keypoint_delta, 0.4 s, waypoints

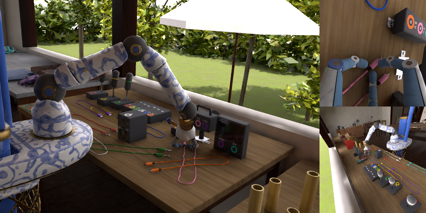R 142 609 1331, 4 84 54, 90 -27 35, 26, tips 0 -21 132, 18 11 133, -18 11 133. Base. Camera 1376, 1 31 95, 100 -5 0

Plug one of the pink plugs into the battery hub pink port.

R500504500514495505489502495t500506501i492495500m506496500 B500500500
